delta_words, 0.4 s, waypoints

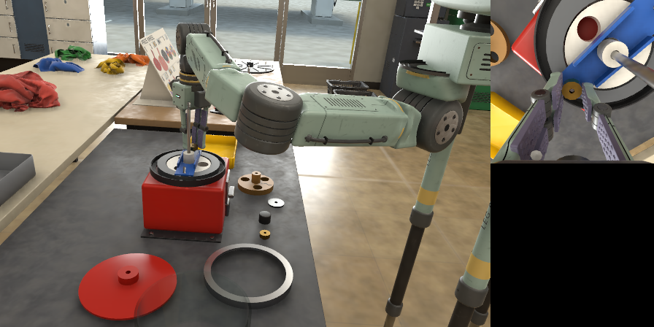R -110 379 942, -1 100 0, -74 0 -67, 23. Base. Camera 554, 2 42 91, 100 -6 0

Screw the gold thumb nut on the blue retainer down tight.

R right 1 up 2 ccw 31 open 15
